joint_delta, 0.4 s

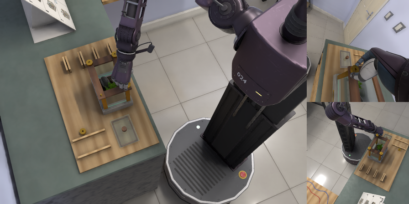R joints 52 95 -101 118 75 -10 -12, 304 -331 1039, 0 0 -100, 81 58 0, 12, tips 13 20 105, 14 52 105, 5 38 59, -8 35 52, -18 34 47. Torso joints 900. Base. Camera 592 127 2066, -28 -31 -91, -77 64 2

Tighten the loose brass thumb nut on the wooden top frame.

R500500500500499499502506t503496500i499505500m500500500r500500500l500500500 B500500500
